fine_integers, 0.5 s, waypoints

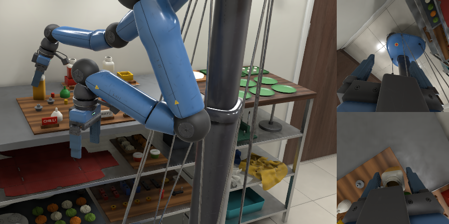R 738 -260 89, 30 15 -94, 45 -90 0, 69. L 222 216 114, 0 0 -100, 0 -100 0, 94. Base. Camera -330 1157 673, 29 -88 -38, -94 -34 7
73804,-25994,8950,-29355,-6890,-5159,6851,22205,21578,11412,-31410,0,-13,9400,0,0,0

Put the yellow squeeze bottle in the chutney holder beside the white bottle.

73777,-25980,7064,-29391,-7000,-5175,4851,22190,21590,11380,-31415,-7,-5,9400,1,7,5
